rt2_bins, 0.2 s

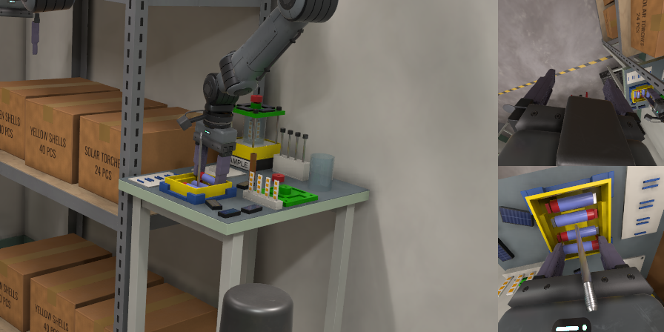R 213 -171 821, 9 5 -99, 85 51 10, 64. L 392 279 1072, 0 0 -100, 0 -100 0, 94. Base. Camera -1610 219 1339, 94 -25 -25, -24 -97 8

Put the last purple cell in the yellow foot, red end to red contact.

0 126 127 127 128 128 128 106 128 128 128 128 128 128 0 128 128 128
